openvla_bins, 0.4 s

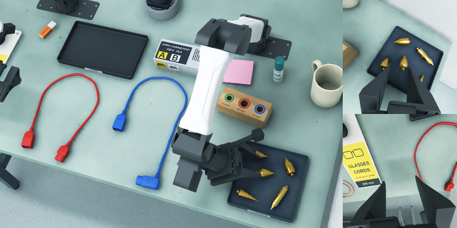R -445 -101 1420, 11 43 90, 94 24 -23, 75. L 209 126 1292, 69 33 65, 0 89 -45, 44. Camera 1271, -13 -45 -89

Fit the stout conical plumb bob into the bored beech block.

128 128 128 128 128 128 255 125 98 135 130 137 138 150
